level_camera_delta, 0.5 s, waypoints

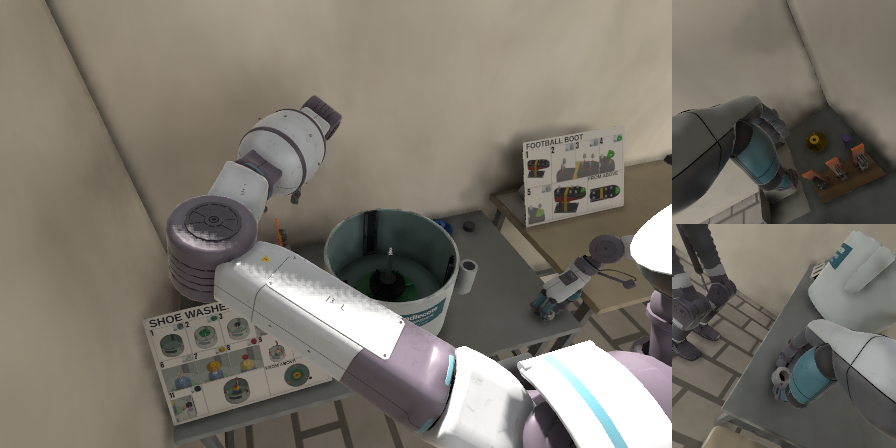R 633 1000 682, 1 100 1, -96 1 -26, 26, tips 22 35 153, 33 82 154, 9 80 154. L -169 615 776, -1 100 -1, 97 1 25, 62, tips 22 -16 154, 34 -99 155, 9 -99 155. Base. Camera 1021, -2 67 74, 100 3 0

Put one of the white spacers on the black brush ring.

R489404501500500500485t502516496i499491498m499491497 L500499499500500500499t500499500i500500500 B500500500
